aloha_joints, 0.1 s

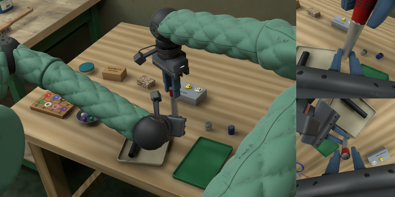R joints 113 15 -107 94 111 -78 95, 750 109 189, 0 0 -100, 36 93 0, 28. L joints 93 37 -106 127 26 -97 -70, 742 106 88, 83 24 -50, 28 -96 0, 19. Torso joints 529. Camera -45 -472 900, 61 52 -60, 58 -81 -11
[1.627, 0.648, -1.853, 2.214, 0.449, -1.697, -1.230, 0.17, 1.968, 0.270, -1.873, 1.647, 1.938, -1.364, 1.651, 0.26, 0.529]

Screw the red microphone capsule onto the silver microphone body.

[1.627, 0.648, -1.853, 2.215, 0.449, -1.697, -1.229, 0.00, 1.931, 0.280, -1.826, 1.645, 1.902, -1.404, 1.184, 0.26, 0.529]
